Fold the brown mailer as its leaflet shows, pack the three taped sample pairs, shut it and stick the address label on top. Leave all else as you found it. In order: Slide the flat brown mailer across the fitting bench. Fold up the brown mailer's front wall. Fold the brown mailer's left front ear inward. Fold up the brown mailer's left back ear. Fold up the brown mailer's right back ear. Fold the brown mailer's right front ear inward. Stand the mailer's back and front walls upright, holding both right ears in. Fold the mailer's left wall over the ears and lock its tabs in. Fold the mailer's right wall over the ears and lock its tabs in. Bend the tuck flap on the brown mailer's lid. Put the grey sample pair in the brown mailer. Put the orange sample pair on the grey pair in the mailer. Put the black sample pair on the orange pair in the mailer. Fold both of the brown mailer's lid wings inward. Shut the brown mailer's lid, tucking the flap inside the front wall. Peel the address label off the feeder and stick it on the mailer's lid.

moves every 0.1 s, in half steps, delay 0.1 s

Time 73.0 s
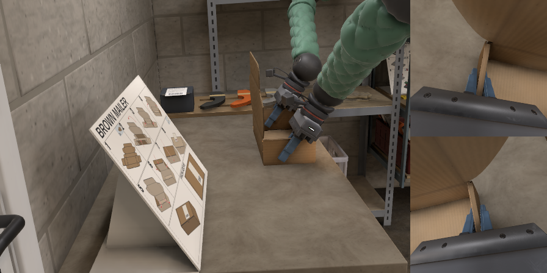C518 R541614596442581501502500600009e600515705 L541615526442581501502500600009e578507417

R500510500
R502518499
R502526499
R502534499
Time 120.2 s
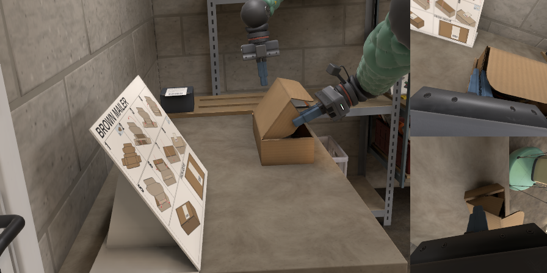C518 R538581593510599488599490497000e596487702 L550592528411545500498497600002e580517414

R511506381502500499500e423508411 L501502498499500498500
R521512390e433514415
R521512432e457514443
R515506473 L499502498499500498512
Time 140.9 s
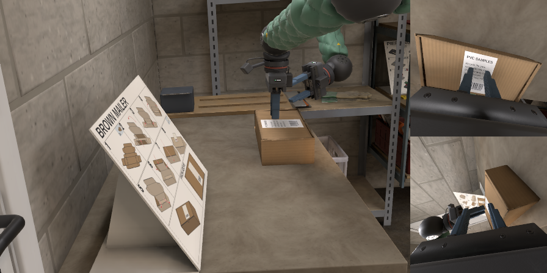C518 R557585598417520448517598511051e627497727 L545597560496600500505500600025e567508439

R454460610502500499540 L510534497e497518511
R469468581502500499540 L502522499e497514511
R481478551500502500532e558514523 L502512499e498510507
R491488521e528518511 L501512498
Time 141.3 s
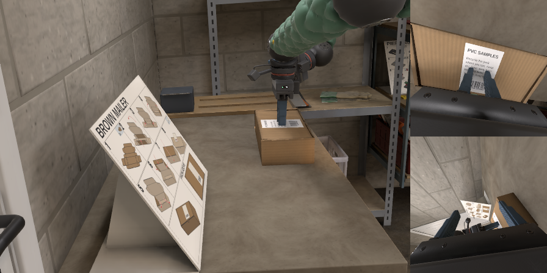C518 R549578619417521448518598511106e649495737 L547602559496600500505500600025e567510440

L501508498
L504494499
L508478498
L526468497
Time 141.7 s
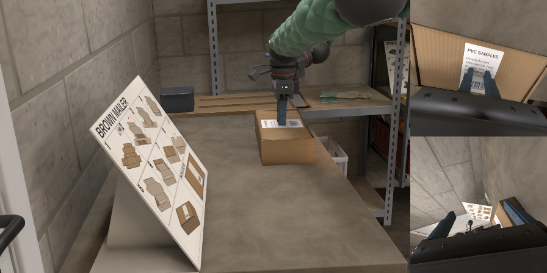C518 R548578621417521448518598511110e651497737 L548601560496600500505500600025e567509439

L545470496
L551492496
L545512496e499512504
L526528497e498520509
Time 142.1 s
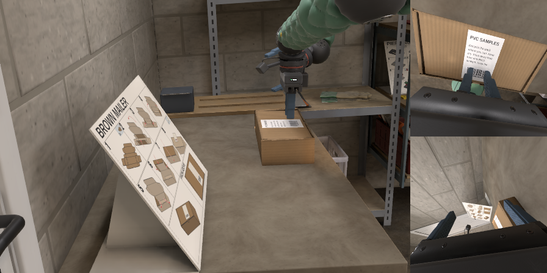C518 R548577621417521448518598511110e651497738 L556598559496600500505500600025e567509438

L512532497e498520509
L504522499
L502512499
hold
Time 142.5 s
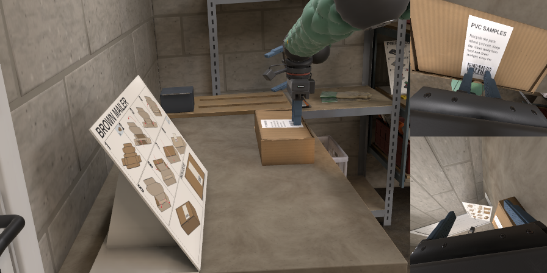C518 R548578620417521448518598511110e650496737 L558602559496600500505500600025e567510438

L501512498
hold
hold
hold
L501488498
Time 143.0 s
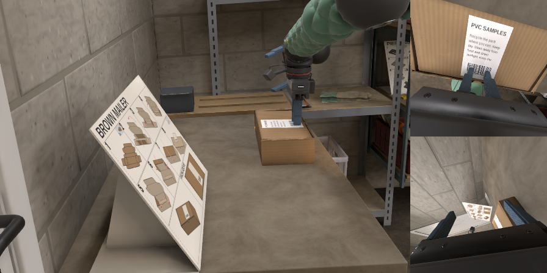C518 R548578621417521448518598511110e650496737 L558602559496600500505500600025e567510438

L501460498500500500540
L498420492500500500540e501458487
L493394481500500500540e505444480
L480400458500500500540e514444461
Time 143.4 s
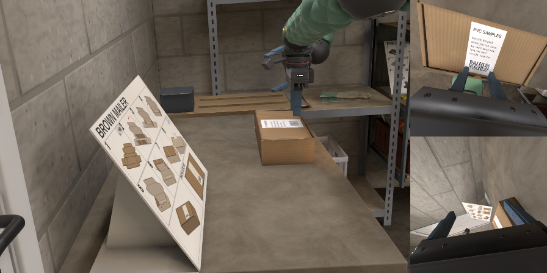C518 R548578621417521448518598511110e651496737 L557589557496600500505500600065e568502435

L463418434500500500540e525458441
L452436418500500500527e532468435
Re489500497 L449444414e534472437
L463466435e524486458
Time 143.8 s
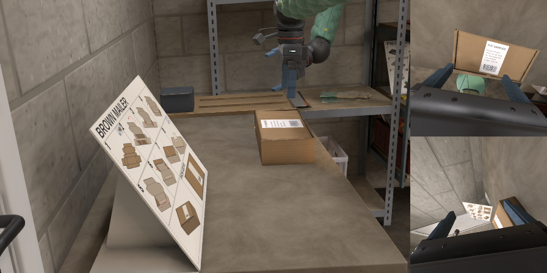C518 R548577620417521448518598511110e650496737 L548574542496600500505500600110e575493421

L479478460e514492475
L491484484
L498496494
hold
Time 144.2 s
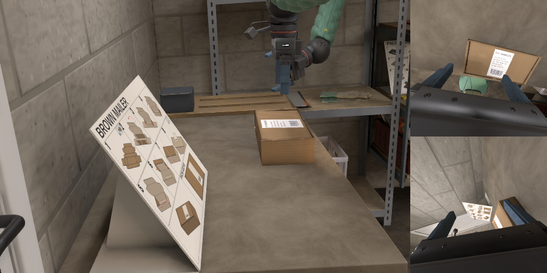C518 R548578621417521448518598511110e651496737 L544571537496600500505500600110e577492417

hold
hold
hold
hold
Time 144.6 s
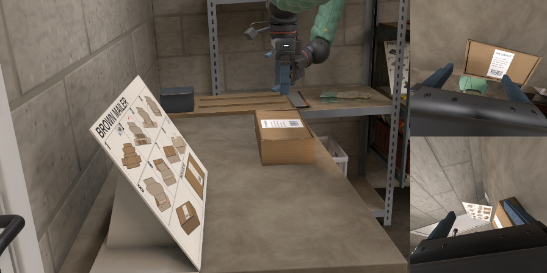C518 R548578620417521448518598511110e651496737 L544571537496600500505500600110e577492417

hold
hold
hold
hold
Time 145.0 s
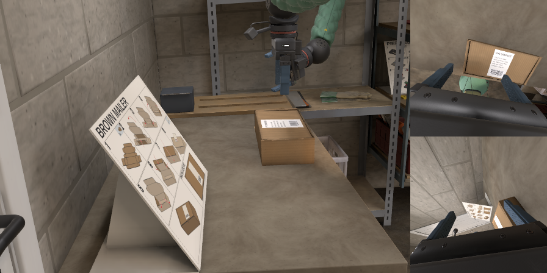C518 R548578621417521448518598511110e651496737 L544571537496600500505500600110e577492417

hold
hold
hold
hold
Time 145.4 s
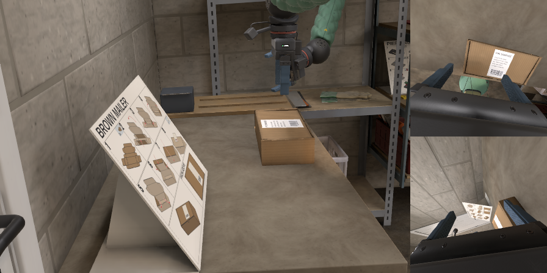C518 R548578621417521448518598511110e651496737 L544571537496600500505500600110e577492417

done
